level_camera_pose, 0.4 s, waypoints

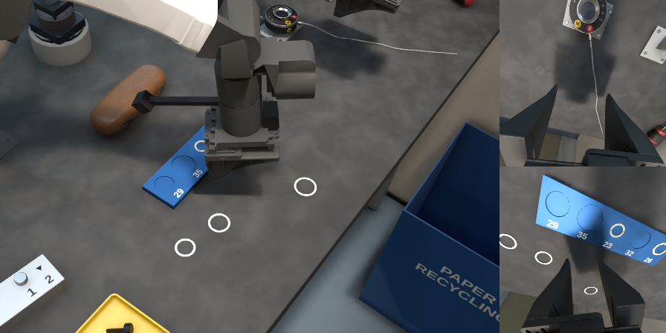R 3 700 545, 11 99 1, -1 -1 100, 41. L 220 638 868, -5 100 2, 49 0 87, 75. Camera 747, 6 79 61, 100 -8 0
R501675386511599501499499600041 L555659467495600502549500587075

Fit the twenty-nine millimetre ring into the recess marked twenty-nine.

R494679357512599497526500597041
